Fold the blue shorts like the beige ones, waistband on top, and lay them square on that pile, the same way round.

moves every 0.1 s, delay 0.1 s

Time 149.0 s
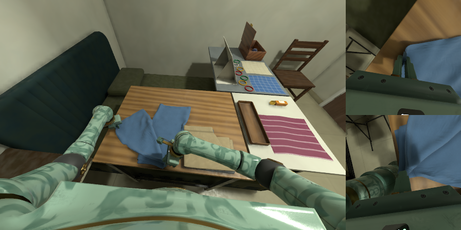C553 R485660292457590494509511599000e574605266 L399676351491598518593502536009e410605270

R487499501 L486499499 B500488497
R488500501 L488500499 B500490498
R490500501 L490500499 B499491498
R492499500 L491499500 B500493499
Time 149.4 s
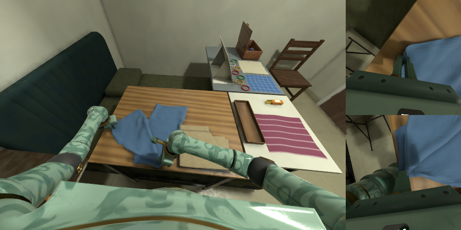C553 R479660293457590494509510599000e568605268 L393676350491598519593501537009e407604270

R495499500 L494499500 B500495499
R497500500 L496500500 B500497499
R498500500500499500500
L499499499500499500500
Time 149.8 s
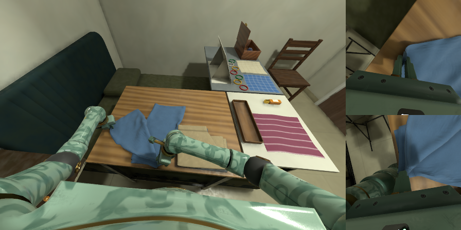C553 R477660293457590494508510599000e566605268 L390676350491598519593501537009e406603271

L500499500
hold
hold
hold
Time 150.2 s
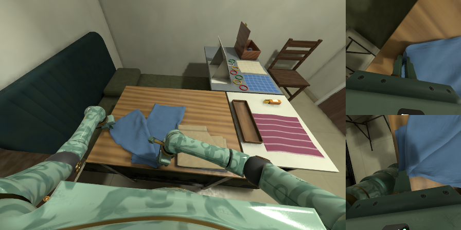C553 R477660293457590494508510599000e566605268 L390676350491598519592501538009e406603271

hold
R500499500 L500499500
Re501504502 Le498506498
Re502508504 Le497511497
Re503510505 L500499499e497514496
Re503510506 Le497514496
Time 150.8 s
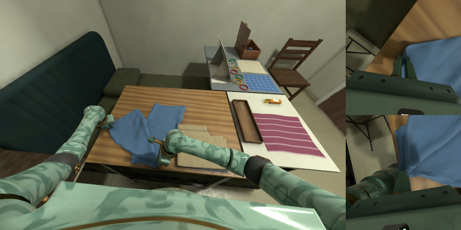C553 R476658293457590494508510599000e566605269 L390674350491598519593501538009e405603270

R500498500e503512507 Le497517496
Re503514507 Le497519497
Re503515508 Le497520497
Re503515510 Le496521498
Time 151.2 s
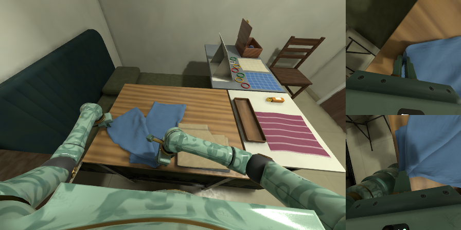C553 R476650291457590494508510599000e567604270 L390667348491598519592501538009e404605266

Re502516511 Le496522499
Re502516511 Le497522499
Re501516511 Le498522500
Re501515512 Le498522501
